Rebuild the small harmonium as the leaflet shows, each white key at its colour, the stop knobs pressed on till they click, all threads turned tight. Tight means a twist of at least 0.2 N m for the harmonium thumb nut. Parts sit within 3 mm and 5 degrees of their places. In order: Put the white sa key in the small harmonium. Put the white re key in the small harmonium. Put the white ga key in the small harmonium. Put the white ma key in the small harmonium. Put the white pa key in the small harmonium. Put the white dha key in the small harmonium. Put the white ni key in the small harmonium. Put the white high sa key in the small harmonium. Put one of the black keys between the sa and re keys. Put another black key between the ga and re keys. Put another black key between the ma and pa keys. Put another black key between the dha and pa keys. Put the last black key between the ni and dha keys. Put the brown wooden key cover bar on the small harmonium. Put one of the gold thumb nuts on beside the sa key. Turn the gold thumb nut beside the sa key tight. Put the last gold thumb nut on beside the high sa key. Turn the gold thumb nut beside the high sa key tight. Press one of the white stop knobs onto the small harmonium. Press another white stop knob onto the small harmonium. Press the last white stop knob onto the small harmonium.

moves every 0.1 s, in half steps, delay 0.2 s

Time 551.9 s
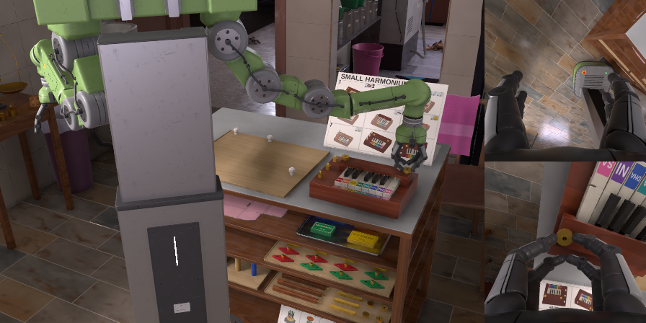C526 R627700639502600506405500531021t518481646i518518646m482508643r482492643e549636627 L338671678500600500599500516126t518574647i518426647m482426647r482574647e378636619

R507498486499616498500i500492497
R504500485499616498500m500501500r500499500
R501500484500614500500
R498498481500614500500
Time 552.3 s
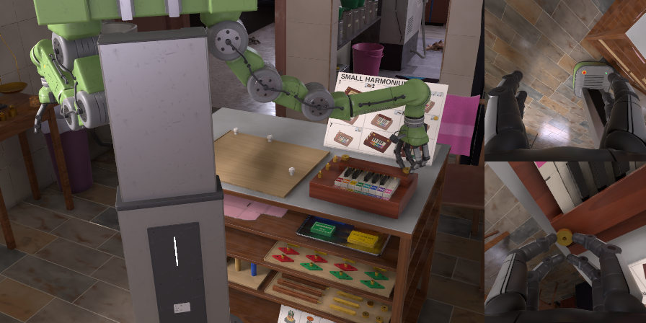C526 R629700637507600502461500592021t518481646i518518646m482509644r482491644e548638627 L338671678500600500599500516126t518574647i518426647m482426647r482574647e378636619

R494498483500616500500t500508498i500491497m500499500r500501500
R490500485500616500500i500490497
R489498485502616499500i500489497r500502500
R486498489502614499500r500501500
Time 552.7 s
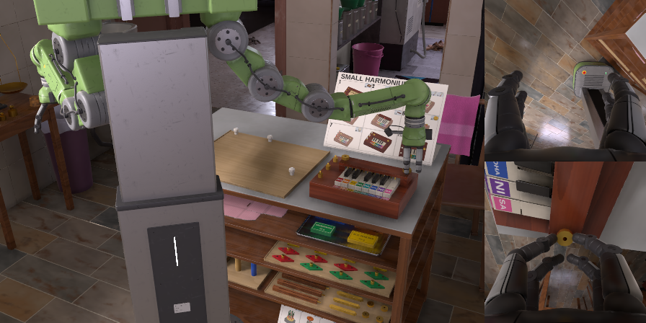C526 R630700633507600497533500594021t518481646i518518646m482510644r482490644e549639627 L338671678500600500599500516126t518574647i518426647m482426647r482574647e378636619

R484500490500614500500t500506498i500491497m500501500r500499500
R482500495500616500500t500504498i500492498m500503501r500497501
R483500497500612500500i500494498m500504501r500495501
R485498501500590500500t500503499m500504502
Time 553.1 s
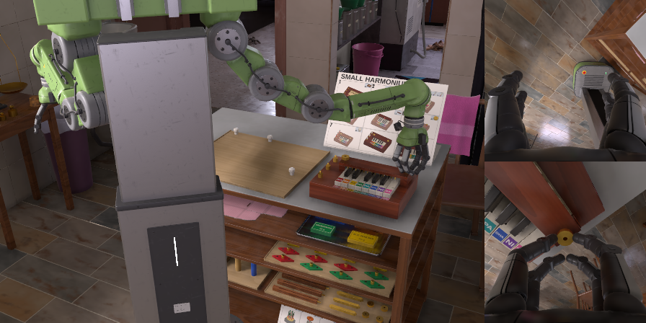C526 R627700631503600494593500538021t518482647i518519647m482509644r482492644e548640627 L338671678500600500599500516126t518574647i518426647m482426647r482574647e378636619

R489498501500566500500t500505498i500492497m500501500r500499500
R494500501500536500500t500507498i500488496m500496499r500504499
Rt501508498i500487496m500494498r500506498
R497498499t501509497i500487496m500494498r500506498
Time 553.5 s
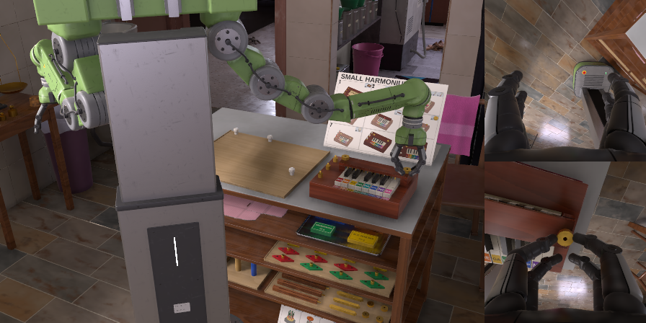C526 R624700631498600493595500468021t518481646i518519647m482512645r482487644e548640627 L338671678500600500599500516126t518574647i518426647m482426647r482574647e378636619

Rt501508497m500497499r500503499
R499498498500496500500t500505498i500491497m500500499r500501500
R502498499500476500500t500502499i500497499m500501500r500499500
R505498497500452500500t500499500i500501500r500498500
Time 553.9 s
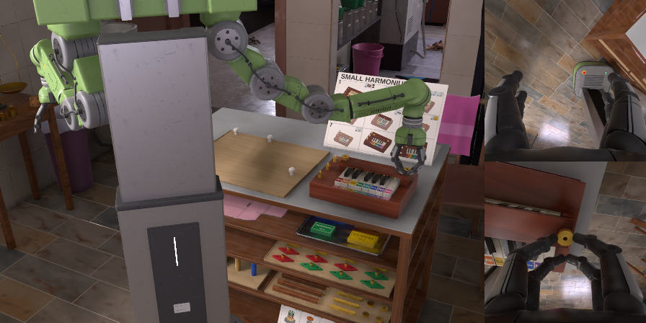C526 R624700631498600493594500466021t519482646i518519647m482507643r482493643e549640627 L338671678500600500599500516126t518574647i518426647m482426647r482574647e378636619

R508496498500422500500t500499500m500502501r500497500
R512496501500398500500t500498500i500502500m500503501r500497501
R512498503500386500500t500497500i500502500m500504501r500497501
R513496505500384500500t500495500i500504499m500508501r500492501
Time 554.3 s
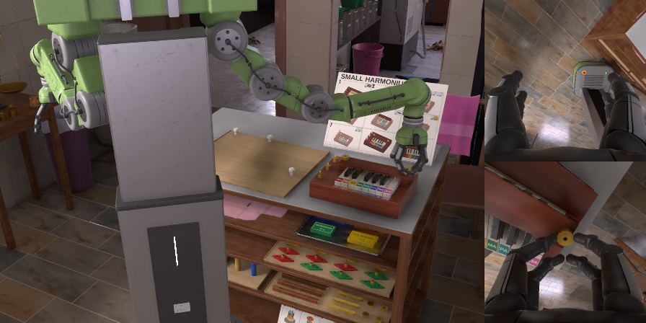C526 R625700631500600493600500500024t519481646i518520647m482508643r482491643e549640627 L338671678500600500599500516126t518574647i518426647m482426647r482574647e378636619

R511496508500384500500i500503500m500511502r500490502
R510498511500384500500t500498500m500510502r500490502
R506500513500384500500m500508502r500493502
R502498514500384500500r500495501
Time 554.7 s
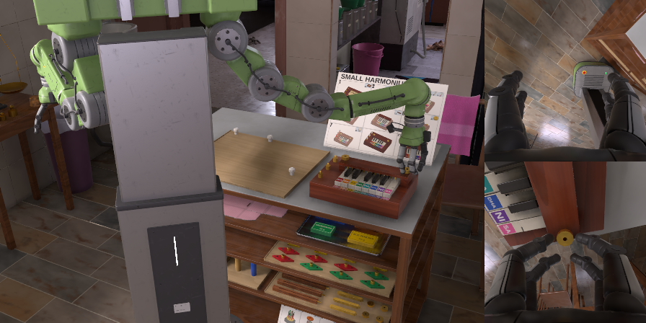C526 R629700633506600496558500581032t519476646i518524646m482517645r482483645e548639627 L338671678500600500599500516126t518574647i518426647m482426647r482574647e378636619

R498498514500386500500r500497501
R495498513502386499500
R491498513502384499500m500501500
R490498511500384500500
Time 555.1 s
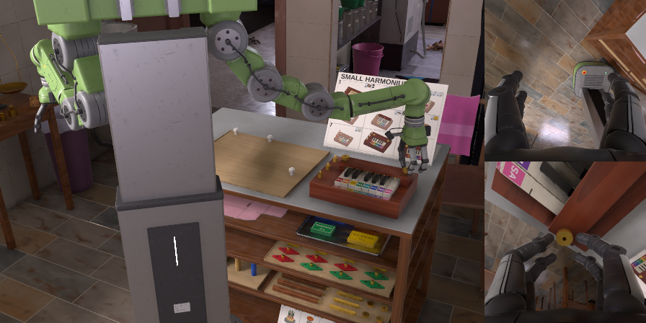C526 R629700636507600501477500597033t519476646i518524647m482523646r482477646e548638627 L338671678500600500599500516126t518574647i518426647m482426647r482574647e378636619

R486498509500384500500
R484498508500384500500
R482498504500386500500
R482498500500384500500
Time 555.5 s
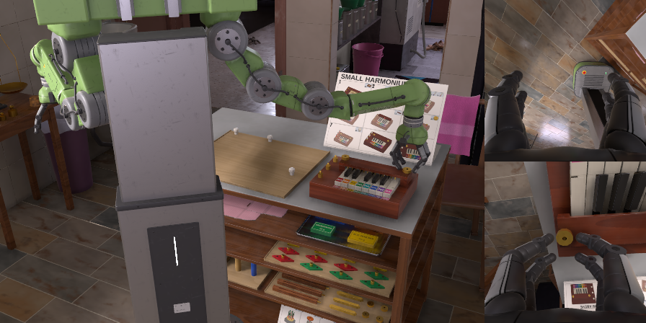C526 R627700639503600506411500546033t519476646i518524647m482524647r482476647e548637627 L338671678500600500599500516126t518574647i518426647m482426647r482574647e378636619

R482498495500384500500
R483498492500384500500
R485498492500384500500
R486498489500384500500
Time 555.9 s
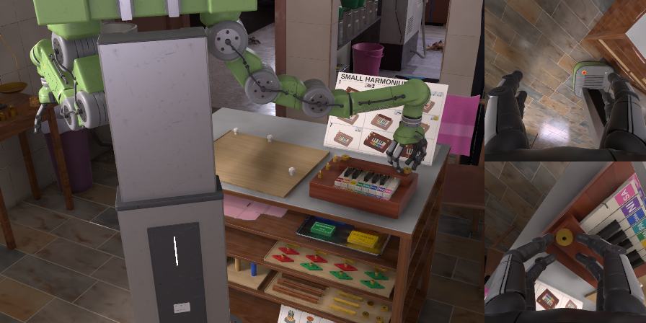C526 R624700639498600506407500464033t519476646i518524647m482524647r482476647e548635627 L338671678500600500599500516126t518574647i518426647m482426647r482574647e378636619

R489498485500386500500
R492498484500386500500
R496498482500384500500
R499500483500388500500
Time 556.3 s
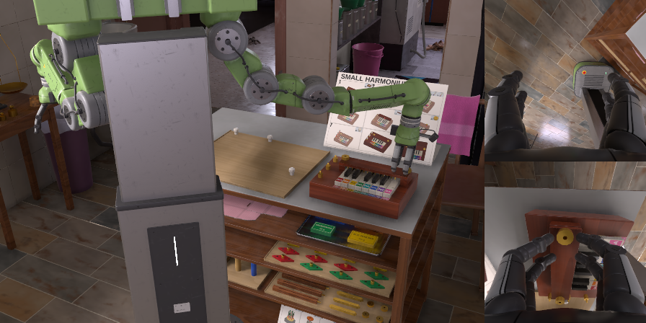C526 R621700637494600502466500406033t519476646i518524647m482524647r482476647e549633627 L338671678500600500599500516126t518574647i518426647m482426647r482574647e378636619

R499500485500408500500
R501500488500434500500
R501498493500464500500
R499498498
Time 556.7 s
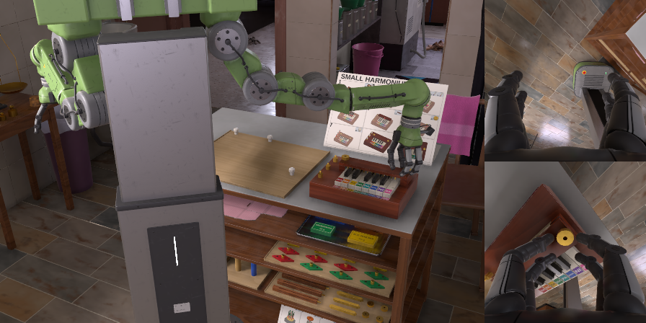C526 R621700633494600497538500408033t519476646i518524647m482524647r482476647e549630627 L338671678500600500599500516126t518574647i518426647m482426647r482574647e378636619

hold
hold
Rt500502500i500497500m500497500r500503500
Rt500504500i500495500m500495500r500505500
R498498496500502500500t500504500i500495500r500505500
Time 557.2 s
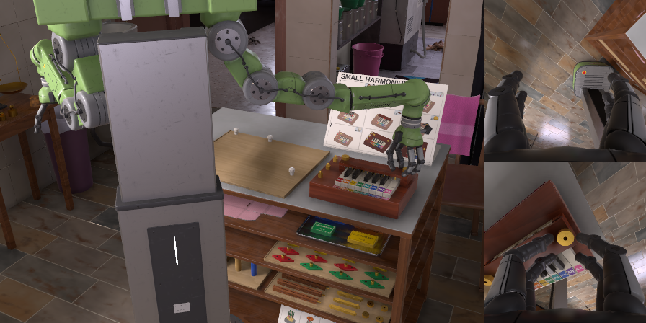C526 R621700633494600497547500412033t519476646i518524647m482524647r482476647e549629627 L338671678500600500599500516126t518574647i518426647m482426647r482574647e378636619

R499498498500506500500t500504500i500495500m500495500r500505500
R496498502500524500500t499500500i500498500m500499500r500501500
R496498506500550500500t500506498i500490497m500491497r500509497e500496500 Le500502500
R496498511500580500500t500513495i500481492m500482493r500518493
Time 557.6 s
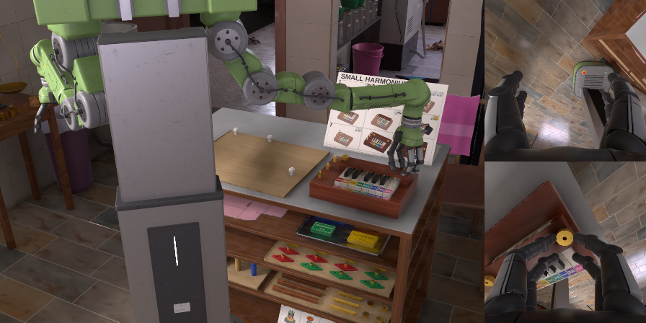C526 R622700633494600497544500410024t519480646i518520647m482519647r482482647e549629627 L338671678500600500599500516126t518574647i518426647m482426647r482574647e378636619

R497498512500602500500t500517494i500475489m500477490r500523490
R501498515500612500500t500515494i500477490m500485493r500515493
R502496514499616498500t500514495i500479492m500492497r500508497
R506496513499616498500t500512496i500482493m500495498r500505498
